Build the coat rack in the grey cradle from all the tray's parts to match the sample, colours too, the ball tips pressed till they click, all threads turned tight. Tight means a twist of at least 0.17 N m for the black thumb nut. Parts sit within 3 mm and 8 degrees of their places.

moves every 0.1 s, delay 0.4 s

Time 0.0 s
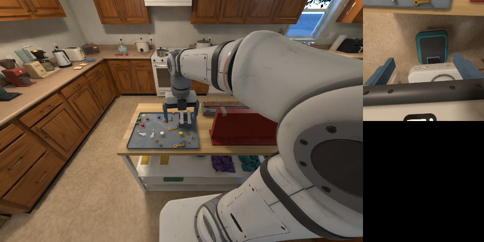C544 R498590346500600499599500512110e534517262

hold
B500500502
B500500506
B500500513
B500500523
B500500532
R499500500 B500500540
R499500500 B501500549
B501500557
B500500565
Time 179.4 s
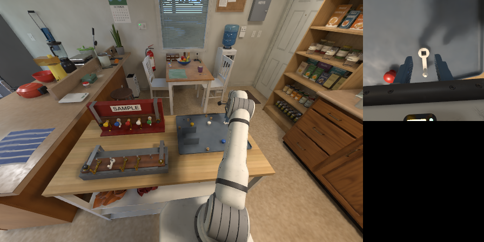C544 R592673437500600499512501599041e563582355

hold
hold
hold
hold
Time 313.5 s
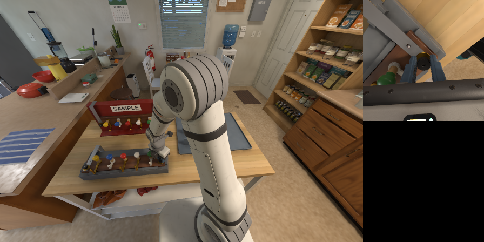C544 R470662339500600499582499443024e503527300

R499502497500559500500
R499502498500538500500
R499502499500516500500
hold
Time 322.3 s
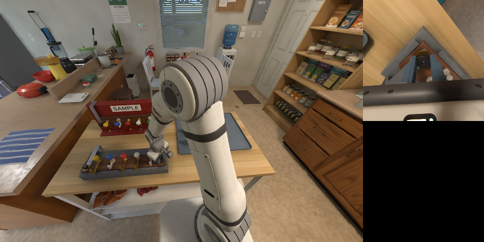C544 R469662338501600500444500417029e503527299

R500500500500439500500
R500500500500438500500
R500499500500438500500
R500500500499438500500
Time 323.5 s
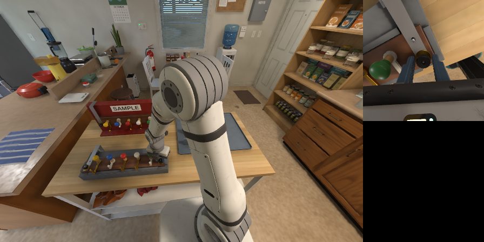C544 R469662338501600499598499483033e503527299

R500500500500438500500
R500500499500438500500
R500500499500438500500
R500500500500438500500
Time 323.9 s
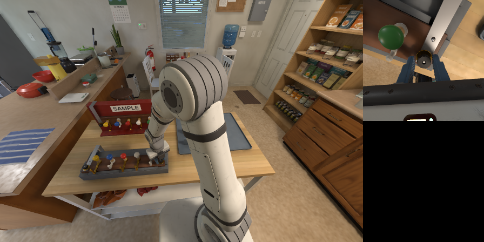C544 R469662338501600499576500565033e503527299

R500500500500438500500
R501500500500438500500
R501499500500438500500
R501499500500438500500
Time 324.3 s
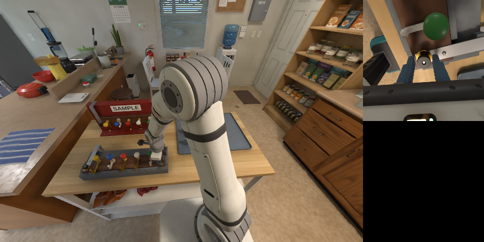C544 R469662338500600499497501600033e503527299

R500500500500437500500
R500500500500437500500
R500500500500438500500
R500500500500452500500
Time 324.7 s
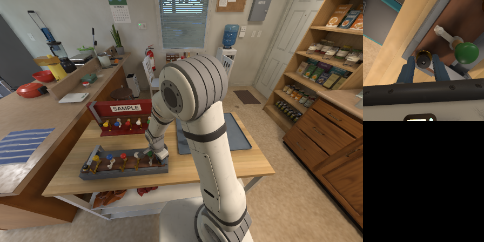C544 R469662338501600499428501570033e503527299

R500500500500475500500
hold
hold
hold
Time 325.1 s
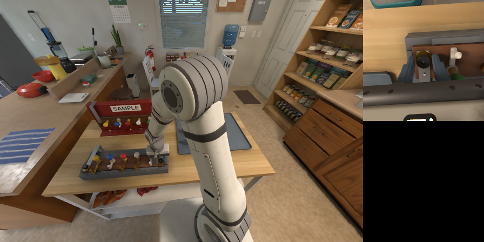C544 R469662338501600499401501488033e503527299

R500500500500500500495
hold
R500500500500500500495
R500499500500500500495
hold
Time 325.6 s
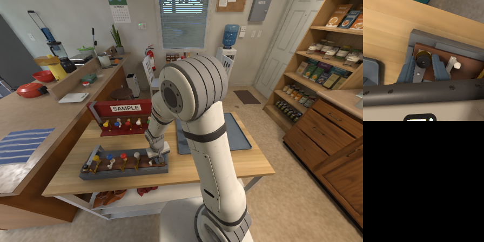C544 R469662338501600500410501456033e503527299

hold
hold
R500500500500500500495
hold
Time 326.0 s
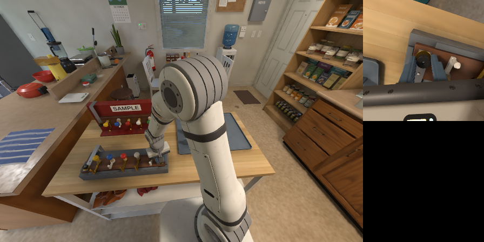C544 R469662338501600500410501456028e503527299

R500500500500500500495
R500500500500513500504
R500500499500537500500
R500500499500555500500
R500500500500561500500
R500500500500562500500
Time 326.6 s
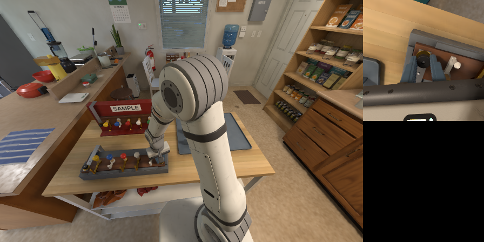C544 R469662338501600500410501456024e503527299

R500500500500562500500
R500500500500562500500
R500500500500562500500
R500500500500562500500
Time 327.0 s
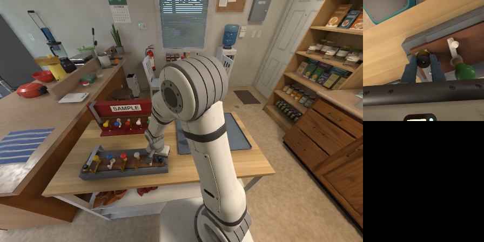C544 R469662338501600499405501531024e503527299

R500501500500562500500
R500501500500562500500
R500501500500562500500
R500501500500562500500
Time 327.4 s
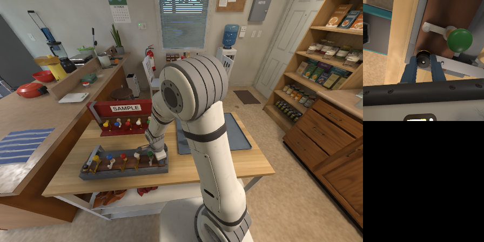C544 R469662338500600499454501589024e503527299

R500501500500562500500
R500501500500562500500
R500501500500563499500
R500501500500563499500
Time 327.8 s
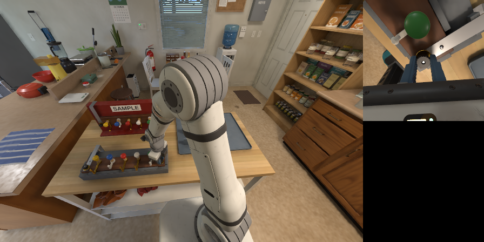C544 R469662338500600499549501587024e503527299

R500501500500562500500
R500501500500562500500
R501501500500562500500
R501501500500562500500
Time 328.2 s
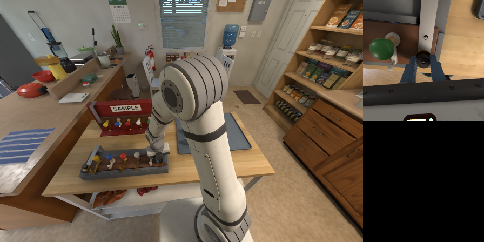C544 R469662338500600499596500527024e503527299

R501501500500562500500
R500501500500562500500
R500501500500562500500
R500501500500562500500
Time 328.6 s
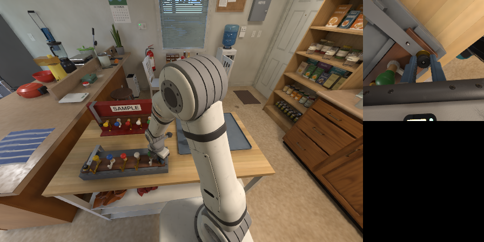C544 R469662338501600499582499443024e503527299

R500501500500562500500
R500501500500549500500
R500501500500526500500
hold
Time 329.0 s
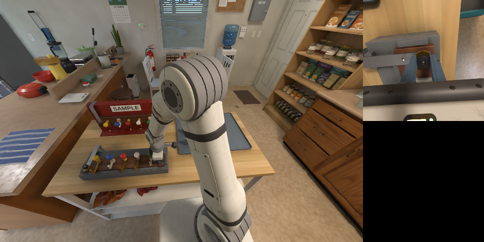C544 R469662338500600499497499400024e503527299

hold
hold
R500501500500499500510
R500501500500499500508
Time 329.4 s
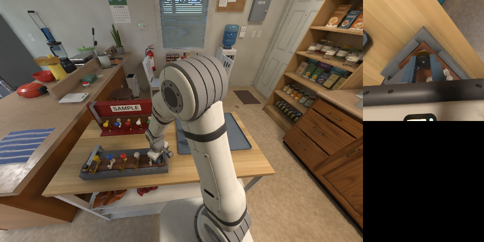C544 R469662338500600499444500417024e503527299

hold
hold
R501499499500487500500
R501499500500463500500
R500500500500445500500
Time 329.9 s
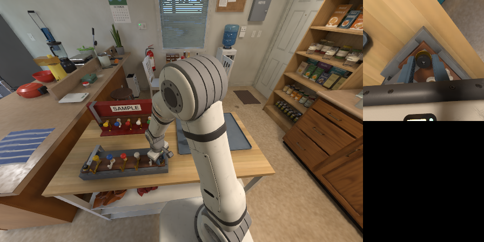C544 R469662338500600499444500417032e503527299

R500500500500439500500
R500500500500438500500
R500499500500438500500
R500500500500438500500
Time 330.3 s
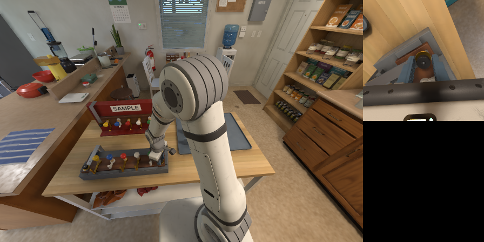C544 R469662338500600499475500403032e503527299

R499500500500438500500
R500500500500438500500
R500499500500438500500
R500499500500438500500
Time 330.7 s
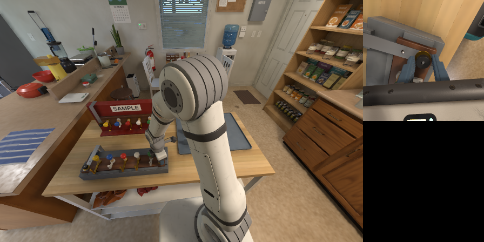C544 R469662338500600499558499419032e503527299

R499500500500438500500
R499500500500438500500
R500500500500438500500
R500500500500438500500
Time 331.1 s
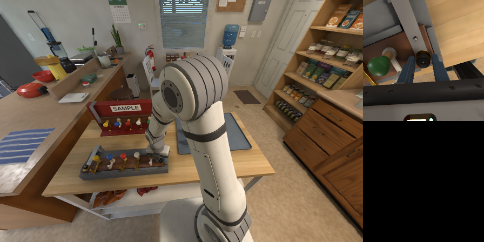C544 R469662338500600500600500494032e503527299

R500500500500438500500
R500500500500438500500
R501500499500438500500
R501500499500438500500
